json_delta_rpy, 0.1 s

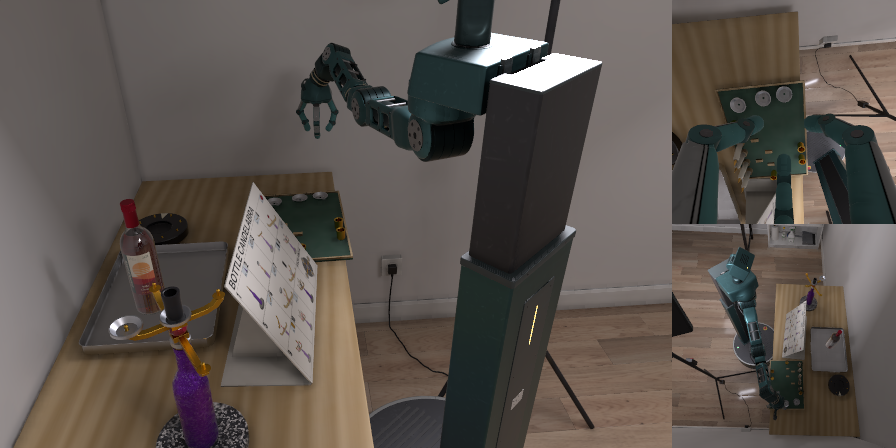R 693 -236 250, 2 -1 -100, -97 -26 -2, 55, tips 0 -36 152, 31 18 153, -31 18 152. Base. Camera -511 856 901, 61 -59 -52, -70 -71 -2

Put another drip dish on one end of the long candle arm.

{"arm": {"position": {"x": -0.2, "y": -0.3, "z": -13.0}}}
